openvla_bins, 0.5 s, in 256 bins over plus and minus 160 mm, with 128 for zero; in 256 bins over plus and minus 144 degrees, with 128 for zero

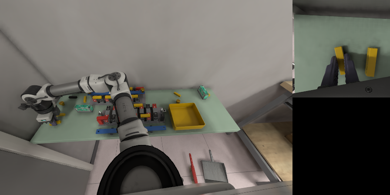R -539 146 574, -24 71 66, -34 -70 63, 13. Base. Head -6 48. Camera 542, 0 -66 -75

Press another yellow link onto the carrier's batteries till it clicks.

137 110 108 128 128 128 0 128 128 128 128 128
